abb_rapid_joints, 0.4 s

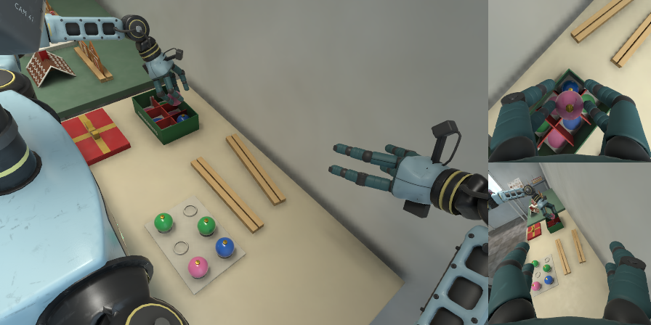R joints 52 48 -19 89 -66 88 -119, 520 -196 356, 14 88 -46, 91 -29 -30, 112, tips 19 -66 131, 19 66 131, -19 66 131, -19 -66 131. L joints 84 87 -93 96 -70 60 -137, 485 405 139, 31 -37 -88, -76 -65 1, 41, tips 19 29 131, 19 -28 131, -19 -29 131, -19 30 131. Torso joints 699. Base. Camera 103 -323 743, 46 48 -75, 77 -63 7
T_ROB_R: MoveAbsJ [51.8,48.5,-19.5,89.5,-66.3,88.2,-118.5], vmax, fine, tool0;
T_ROB_R: g_MoveTo 111.7;
T_ROB_R: Set_thumb [18.6,-65.9,131.2];
T_ROB_R: Set_index [18.6,65.7,131.2];
T_ROB_R: Set_middle [-18.6,65.7,131.2];
T_ROB_R: Set_ring [-18.6,-65.7,131.2];
T_ROB_L: MoveAbsJ [84.3,86.7,-93.3,96.2,-70.3,60.1,-136.7], vmax, fine, tool0;
T_ROB_L: g_MoveTo 40.9;
T_ROB_L: Set_thumb [18.6,28.6,131.4];
T_ROB_L: Set_index [18.6,-28.5,130.7];
T_ROB_L: Set_middle [-18.6,-29.4,130.7];
T_ROB_L: Set_ring [-18.6,29.5,131.2];
Set_torso [698.6];
Set_base [0.0,0.0,0.0];

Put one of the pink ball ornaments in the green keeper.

T_ROB_L: MoveAbsJ [81.7,84.5,-93.4,86.1,-67.6,58.7,-142.0], vmax, fine, tool0;
T_ROB_L: g_MoveTo 41.0;
T_ROB_L: Set_index [18.6,-28.8,130.8];
T_ROB_L: Set_middle [-18.6,-22.4,129.5];
T_ROB_L: Set_ring [-18.6,22.5,129.2];
Set_base [-0.2,-0.1,0.0];
